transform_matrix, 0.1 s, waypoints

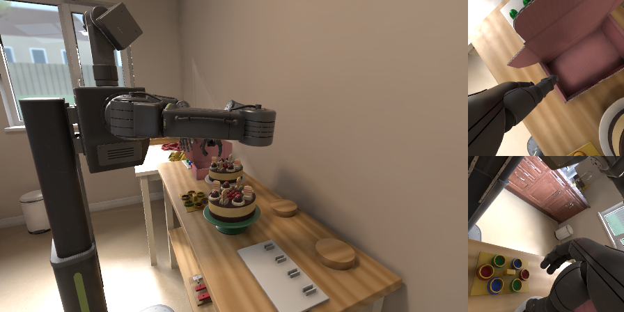R 402 -16 237, 12 13 -98, -68 74 2, 44, tips 13 11 105, 20 67 105, 6 68 105, -8 34 55, -18 33 50. L 454 307 211, -6 -71 -71, -7 -70 71, 11, tips 58 -74 73, 25 -94 100, 5 -101 106, -16 -95 100, -35 -81 87. Base. Camera -48 -823 486, 55 79 -27, 82 -57 0
right matrix: -0.728 -0.676 0.119 0.402 -0.663 0.737 0.132 -0.016 -0.177 0.017 -0.984 0.237; gripper: 0.044; thumb: 0.013 0.011 0.105; index: 0.020 0.067 0.105; middle: 0.006 0.068 0.105; ring: -0.008 0.034 0.055; little: -0.018 0.033 0.050
left matrix: 0.996 -0.067 -0.056 0.454 -0.087 -0.703 -0.706 0.307 0.008 0.708 -0.706 0.211; gripper: 0.011; thumb: 0.058 -0.074 0.073; index: 0.025 -0.094 0.100; middle: 0.005 -0.101 0.106; ring: -0.016 -0.095 0.100; little: -0.035 -0.081 0.087
base: 0.000 0.000 0.000

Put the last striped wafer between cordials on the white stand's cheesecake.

done
